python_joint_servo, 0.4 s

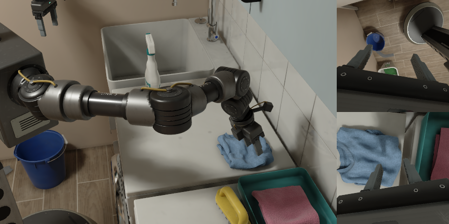R joints 107 65 -116 77 -67 -4 -66, 566 -630 86, 29 -17 -94, -24 -96 10, 47. L joints 149 39 -119 136 -65 39 127, 359 258 272, 0 0 -100, -84 -55 0, 88. Torso joints 704. Base. Camera -286 -1206 995, 52 60 -61, 74 -67 -3
right.servo_j([1.876, 1.137, -2.016, 1.336, -1.176, -0.070, -1.149])
right.gripper.move(0.047)
left.servo_j([2.605, 0.683, -2.083, 2.380, -1.136, 0.672, 2.222])
left.gripper.move(0.088)
torso.move(0.704)
base.move(0.000, 0.000, 0.000)

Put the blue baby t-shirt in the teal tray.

right.servo_j([1.807, 1.213, -1.979, 1.426, -1.081, -0.189, -0.902])
right.gripper.move(0.044)
base.move(0.000, 0.000, 0.001)
